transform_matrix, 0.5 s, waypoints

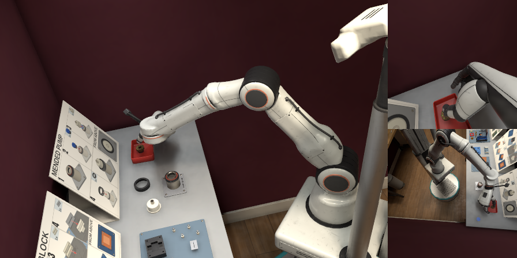R 816 36 67, 65 3 -76, 4 -100 0, 35, tips 21 27 177, 22 106 178, 9 62 104, -14 57 90, -30 55 82. Base. Camera -155 887 1069, 50 -60 -62, -82 -55 -14
matrix: 0.761 0.044 0.647 0.816 0.031 -0.999 0.032 0.036 0.648 -0.004 -0.762 0.067; gripper: 0.035; thumb: 0.021 0.027 0.177; index: 0.022 0.106 0.178; middle: 0.009 0.062 0.104; ring: -0.014 0.057 0.090; little: -0.030 0.055 0.082
base: 0.000 0.000 0.000

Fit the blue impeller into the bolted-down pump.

matrix: 0.754 -0.144 0.642 0.802 -0.112 -0.990 -0.090 -0.106 0.648 -0.004 -0.762 0.064; thumb: 0.022 0.027 0.177; index: 0.021 0.105 0.178; middle: 0.009 0.061 0.105; ring: -0.014 0.057 0.094; little: -0.030 0.055 0.085
